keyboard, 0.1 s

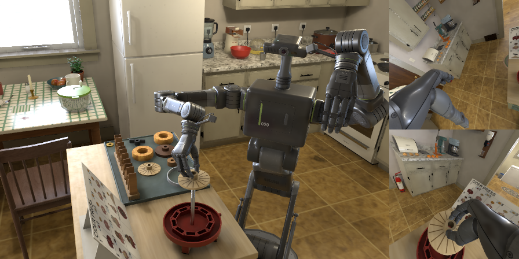R 10 703 1015, 29 92 -26, -63 -2 -78, 20, tips 16 26 125, 24 62 126, 6 60 125, -10 43 56, -22 42 51. L 388 409 870, 0 100 0, 40 0 92, 96, tips 15 12 123, 21 -106 124, 4 -106 125, -13 -107 122, -28 -104 102. Base. Camera 999, 1 46 89, 100 -3 0

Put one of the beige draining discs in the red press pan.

R> f3 x15
